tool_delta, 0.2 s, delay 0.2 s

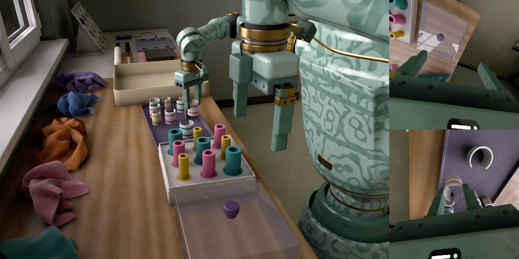R -18 464 1065, 0 100 1, -73 0 -68, 38. L 93 243 469, 0 100 0, 34 0 -94, 110. Base. Camera 552, -1 47 88, 100 2 0

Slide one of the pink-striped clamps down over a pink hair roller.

R537522436500500468495 L500500500 B500500500
